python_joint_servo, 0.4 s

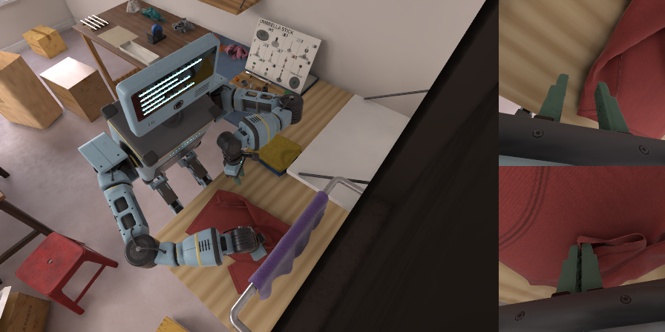R joints 111 22 -83 77 -90 71 -20, 602 -39 809, 5 37 -93, -96 29 7, 3. L joints 124 29 -84 132 -91 98 -52, 368 92 899, 13 4 -99, 43 -90 2, 34. Torso joints 334. Base. Camera 848 -311 1854, -42 40 -81, 73 68 -4
right.servo_j([1.931, 0.386, -1.450, 1.352, -1.573, 1.238, -0.345])
right.gripper.move(0.003)
left.servo_j([2.169, 0.512, -1.468, 2.306, -1.582, 1.705, -0.911])
left.gripper.move(0.034)
torso.move(0.334)
base.move(0.000, 0.000, 0.000)

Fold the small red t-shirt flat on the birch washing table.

right.servo_j([1.929, 0.386, -1.452, 1.349, -1.571, 1.236, -0.347])
right.gripper.move(0.005)
left.servo_j([2.146, 0.439, -1.477, 2.271, -1.575, 1.675, -0.592])
